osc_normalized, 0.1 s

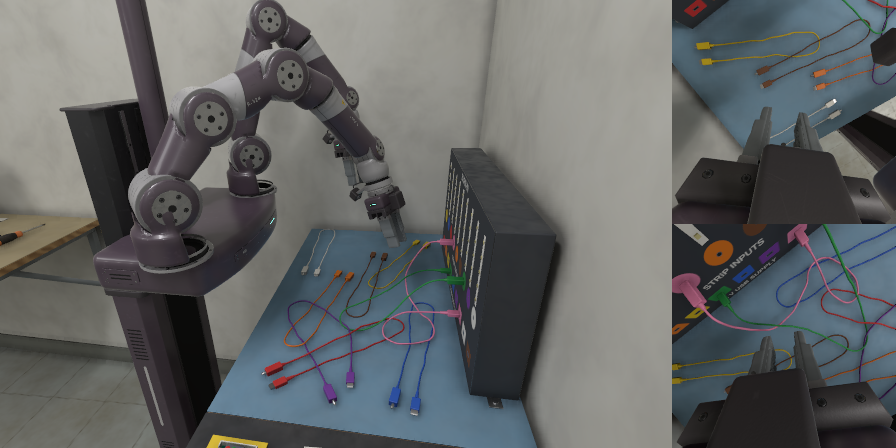R 459 91 167, 34 -15 -93, -42 -91 -1, 26. L 340 290 256, 18 -16 -97, -68 -74 0, 30. Base. Camera 464 -731 562, -17 90 -40, 98 17 -3

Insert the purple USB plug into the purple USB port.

[-0.042, -0.133, -0.040, 0.001, -0.001, -0.121, 0.45, 0.000, 0.000, 0.000, 0.000, 0.000, 0.000, 0.36, 0.000, 0.000, 0.000]
